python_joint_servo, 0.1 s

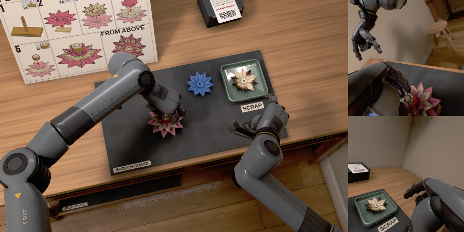R joints -6 51 -23 133 -7 -81 103, 510 -302 142, 43 11 -90, 60 -78 19, 58, tips 16 -4 124, 28 97 125, 6 44 75, -13 40 66. L joints 68 28 -66 73 109 -70 -70, 555 -48 85, -1 -3 -100, 45 89 -4, 28, tips 17 -25 123, 26 -70 125, 6 -69 124, -13 -41 59. Torso joints 688. Camera 128 -9 1280, 33 -5 -94, -12 -99 1
right.servo_j([-0.098, 0.894, -0.402, 2.315, -0.122, -1.410, 1.797])
right.gripper.move(0.058)
right.move_thumb(0.016, -0.004, 0.124)
right.move_index(0.028, 0.097, 0.125)
right.move_middle(0.006, 0.044, 0.075)
right.move_ring(-0.013, 0.040, 0.066)
left.servo_j([1.190, 0.495, -1.154, 1.270, 1.910, -1.222, -1.215])
left.gripper.move(0.028)
left.move_thumb(0.017, -0.025, 0.123)
left.move_index(0.026, -0.070, 0.125)
left.move_middle(0.006, -0.069, 0.124)
left.move_ring(-0.013, -0.041, 0.059)
torso.move(0.688)

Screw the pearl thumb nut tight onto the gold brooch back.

right.servo_j([-0.100, 0.895, -0.399, 2.313, -0.121, -1.407, 1.798])
right.move_thumb(0.017, -0.004, 0.124)
right.move_index(0.028, 0.096, 0.125)
left.servo_j([1.138, 0.661, -1.223, 1.564, 1.712, -0.895, -0.690])
left.gripper.move(0.030)
left.move_thumb(0.017, -0.024, 0.123)
left.move_index(0.026, -0.071, 0.125)
left.move_middle(0.006, -0.070, 0.124)
left.move_ring(-0.013, -0.040, 0.065)
